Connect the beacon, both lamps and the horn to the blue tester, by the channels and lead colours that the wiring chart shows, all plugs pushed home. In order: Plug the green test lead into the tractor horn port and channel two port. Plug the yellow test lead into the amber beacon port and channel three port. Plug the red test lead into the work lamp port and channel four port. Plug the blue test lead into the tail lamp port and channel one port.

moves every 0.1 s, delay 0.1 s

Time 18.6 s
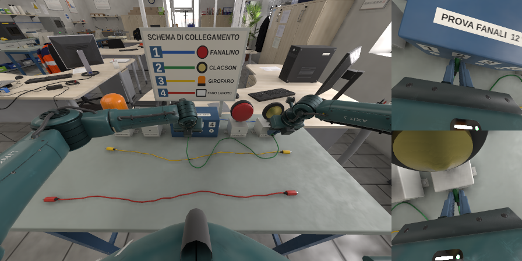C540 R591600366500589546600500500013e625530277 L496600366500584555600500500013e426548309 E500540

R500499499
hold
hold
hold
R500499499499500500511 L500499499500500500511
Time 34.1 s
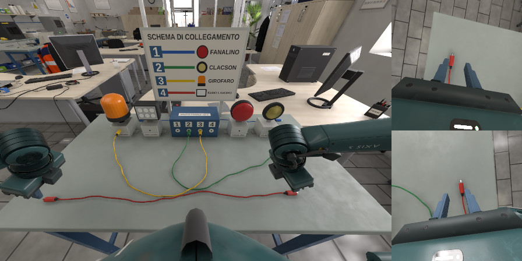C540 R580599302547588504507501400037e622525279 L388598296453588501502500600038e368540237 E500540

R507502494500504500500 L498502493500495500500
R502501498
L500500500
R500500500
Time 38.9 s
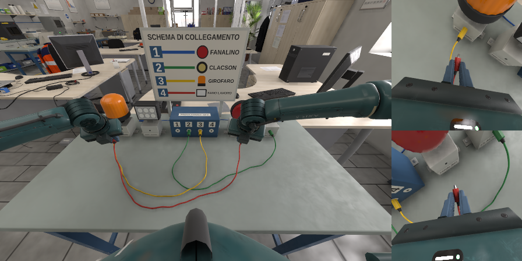C540 R547594350514588545596499472012e603520296 L424594349486588545596500528013e378542272 E500540

R469501514500483501500 L531501516500518500500
R474501511500486500500 L527502512500515500500
R479501508500489500500 L521501509501511500500
R488501504500493500500 L512501505500507499500
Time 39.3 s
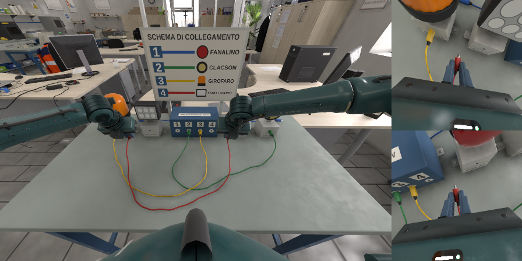C540 R535595355504588547600500493012e598520299 L435594355497588547600501506013e382543278 E500540

R495500502 L506500502
R498500501 L502500500500501500500
hold
hold
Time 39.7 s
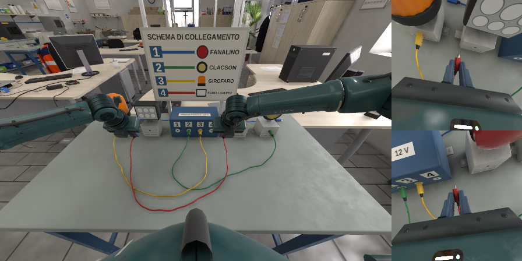C540 R532595357501588547600500499012e596521301 L439595356500588547600500499013e383543279 E500540

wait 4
R501500500
hold
hold
hold
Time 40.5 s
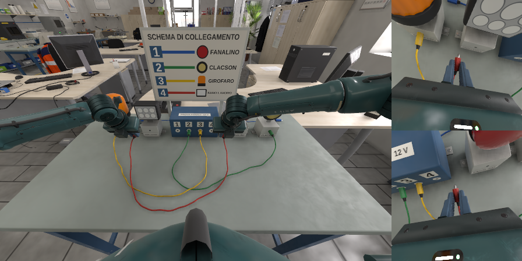C540 R532595357501588547600500499012e596521300 L439595356500588547600500499013e383543279 E500540

R494500501500499500500 L506501501
R487502502 L513502503
R481504505 L519505505
R478506507500500501500 L522507507
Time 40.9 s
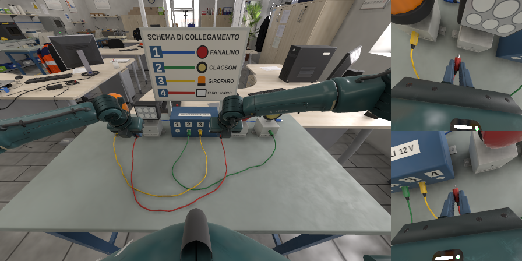C540 R529596357501588547600499500012e594521302 L442595357500588547600500500013e384544281 E500540

R481510509 L518510509
R487512511 L512511510
R494509512 L507508511
R498504511 L503504511
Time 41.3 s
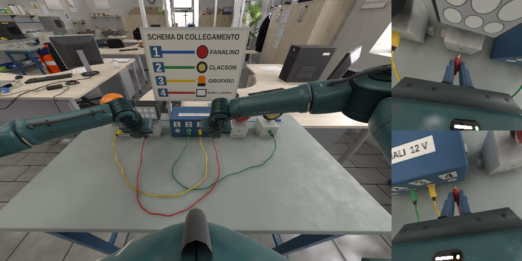C540 R521600362500588547600500500012e585525306 L450600361500588547600500500013e391546288 E500540

R499501510 L501501511
R499500510 L500500511
R501499512 L500499511
R501499513 L501499513
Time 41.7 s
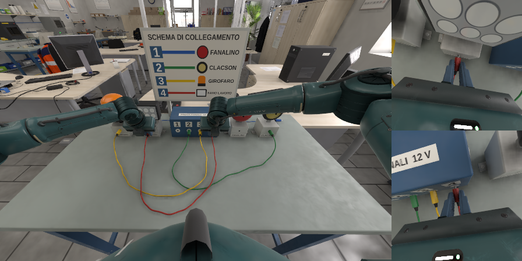C540 R521601365500589547600500500012e584526307 L450601365500589546600500500013e393547290 E500540

R501500514 L501499514
R501500515 L500499514
hold
hold
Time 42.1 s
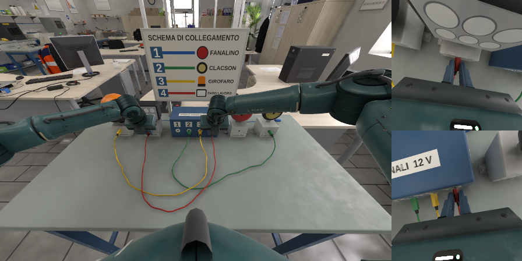C540 R521601368500589546600500500012e583527308 L450601367500589545600501499013e394547293 E500540

R501500505 L500499504
R501500499 L500499499
R501500498 L500499498
hold
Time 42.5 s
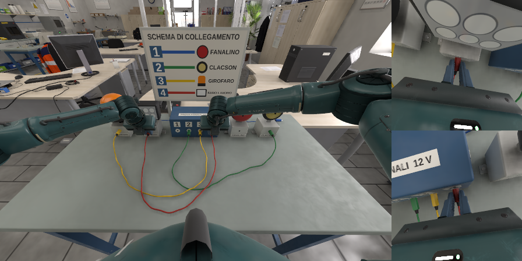C540 R521601366500588547600500500012e584526307 L450600366500588547600500499013e393547290 E500540

hold
R501500499500500500511 L500499499500500500511
hold
hold
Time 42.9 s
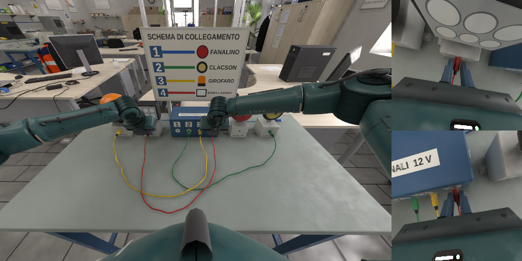C540 R521601366499588548600501500019e584526307 L450600366500588547600500499022e393547290 E500540

L500500500
R500497499500500500514 L500498499500500500514
R500492496 L500493497
R502485492500502500500 L499486493500499500500
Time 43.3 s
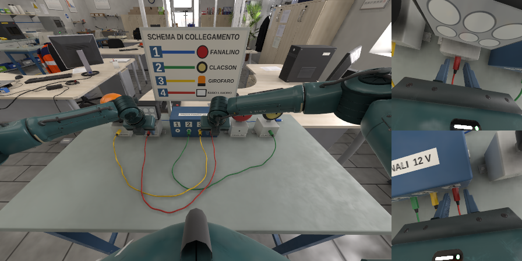C540 R521600366499588548600501500037e584526307 L450600365500588547600500499037e393547290 E500540

R505480489499504500500 L497479489500497500500e495488496
R513477486499507500500 L493477486499494499500
R522477485499511500500 L489478485498491498500
R528480484499515501500 L486480485498488498500
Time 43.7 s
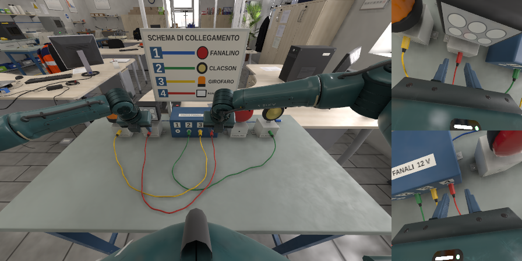C540 R525592360503588547600501492037e588521304 L447592360498589546600499506038e390543288 E500540

R531482485499517501500 L484481485498486499500
R533482485499518501500e518487485 L482482484497485499500
R533482484498518501500e518487484 L483482485497486498500e493491492
R533482484498518501500 L483482485497486498500
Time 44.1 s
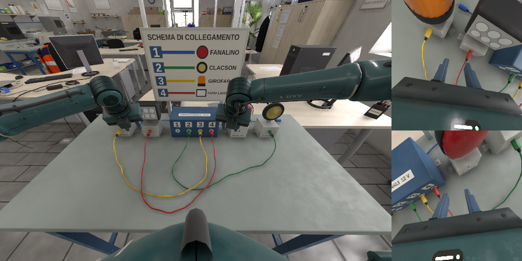C540 R541582353514589543593502464037e598514297 L439581353490590541596497529038e386539283 E500540

R533482484499518501500 L483482485497485498500
R533482484499518501500 L482483485497485498500
R533482484498518500500 L483482485497485498500
R533482484498518500500 L483482484498485499500
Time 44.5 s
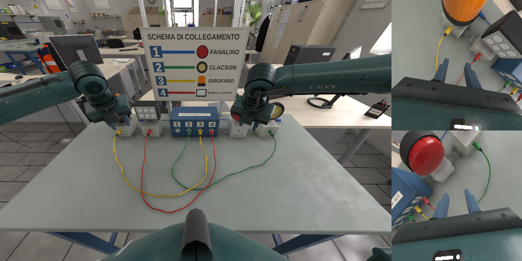C540 R555574346523590536580503440037e607511289 L432574346485592535587496549038e383536279 E500540

R533482484498518501500 L483482484498486499500
R532482484499518501500 L483482485497486498500
R532482483499518501500e514494481 L483482485497485498500
R532482483498518501500 L483483485497485498500
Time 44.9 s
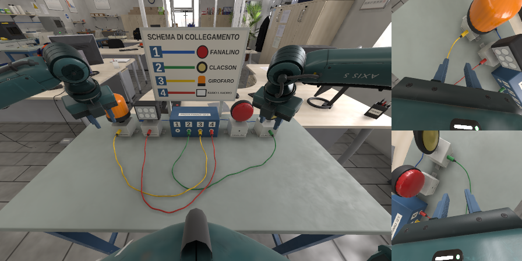C540 R568567340530591528564503423037e613510283 L425567340481594529576496565038e381534277 E500540

R532482483498518501500 L483482484497486498500
R532482484498518500500 L484482484497486498500
R531482485499518500500 L484482485498486499500e496491491
R528484486499516501500 L486485487498487499500e497487491
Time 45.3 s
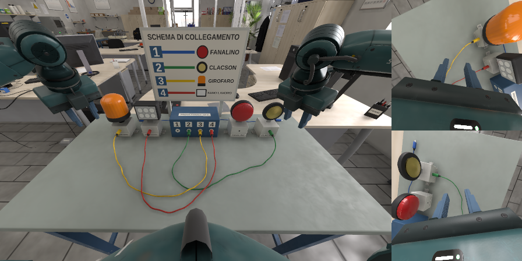C540 R584558332535592516537502407037e621509273 L417558333478595520558497582038e379531272 E500540

R522488488499513501500 L489488489498490499500e497490492
R515492492499508500500 L492492493498493499500e498492494
R507496497499504499500 L496496497e499493496
R503499499 L498498499500499500500e500495498
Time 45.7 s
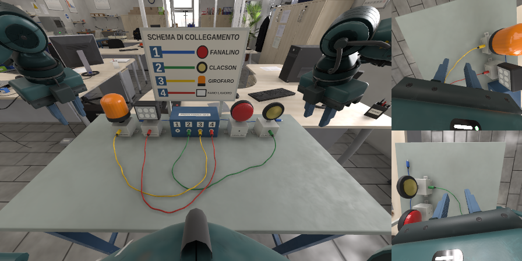C540 R590554329536593510525501403037e623510269 L413555330477596515548498587038e378527269 E500540

hold
R500500500500500500500
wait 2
B502498500
B509492500
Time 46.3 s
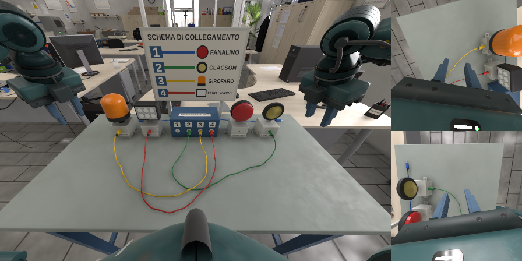C540 R591554329536593510524501403037e623510269 L413554329477596515548498588038e378526269 E500540

B518484499
B526476499
B531472499
L501500500 B534470499
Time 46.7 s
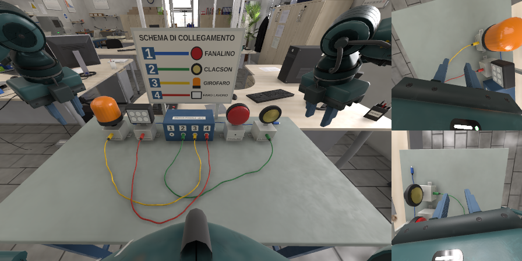C540 R591554329536593510524501403037e622510267 L413554329477596515548498588038e376526267 E500540

B532471498
B527476499
B520483499
B511491500
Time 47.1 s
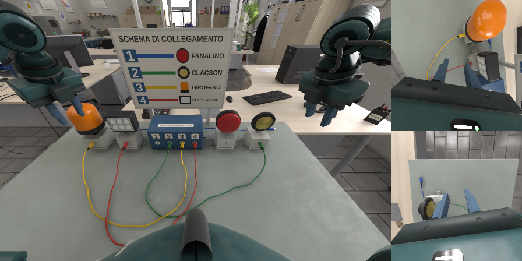C540 R591555329536593510524501403037e622510268 L413554329477596515548498588038e376526267 E500540

hold
hold
hold
hold
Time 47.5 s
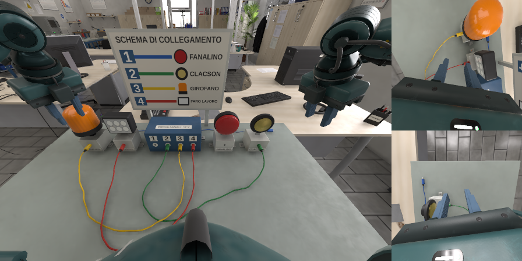C540 R591554329536593510524501403037e623510269 L413554329477596515548498588038e378526269 E500540

hold
hold
hold
R502503507500501500500 L499500508500498500514
R504506516500503500500 L498500519500496500500
